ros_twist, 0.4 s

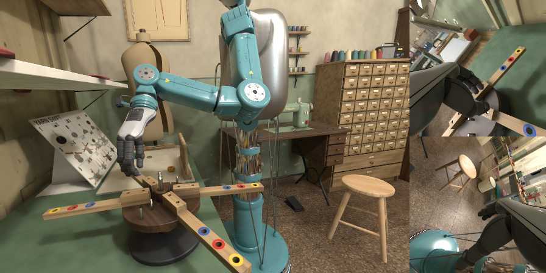R 2 -254 0, 3 28 -96, -100 -4 -4, 96, tips 15 -12 123, 21 106 124, 4 106 125. L 248 598 162, 1 -1 -100, 19 -98 1, 29, tips 15 -25 124, 24 -69 125, 7 -69 125. Base. Camera -15 970 329, 23 -94 -24, -97 -23 -5

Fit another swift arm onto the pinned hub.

right_twist: {linear: {x: 0.000, y: 0.000, z: 0.000}, angular: {x: 0.00, y: 0.00, z: 0.00}}
right_gripper: {position: 0.096}
right_thumb: {thumb_x: 0.000, thumb_y: 0.000, thumb_z: 0.000}
right_index: {index_x: 0.000, index_y: 0.000, index_z: 0.000}
right_middle: {middle_x: 0.000, middle_y: 0.000, middle_z: 0.000}
left_twist: {linear: {x: 0.103, y: -0.209, z: -0.031}, angular: {x: 0.00, y: 0.00, z: -1.01}}
left_gripper: {position: 0.029}
left_thumb: {thumb_x: 0.000, thumb_y: 0.000, thumb_z: 0.000}
left_index: {index_x: 0.000, index_y: 0.000, index_z: 0.000}
left_middle: {middle_x: 0.000, middle_y: 0.000, middle_z: 0.000}
cmd_vel: {linear: {x: 0.000, y: 0.000}, angular: {z: 0.000}}
